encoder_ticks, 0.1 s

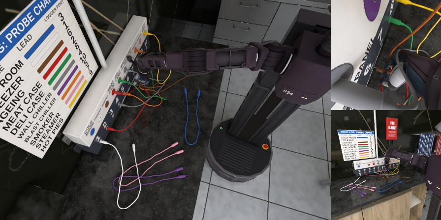R joints 108 46 118 69 -111 -44 81, 272 -702 52, 64 -31 -70, -75 -3 -66, 2, tips 14 28 90, 15 47 92, 5 38 52, -9 36 47, -18 35 42. Torso joints 737. Base. Camera 758 -249 903, -43 -25 -87, -45 89 -3
3276,2571,3396,2833,786,1546,2974,2,14,28,90,15,47,92,5,38,52,-9,36,47,-18,35,42,737,0,0,2048

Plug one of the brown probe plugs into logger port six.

3266,2579,3397,2811,783,1537,2985,0,16,37,86,17,39,87,5,38,53,-9,37,46,-18,35,43,737,0,0,2048
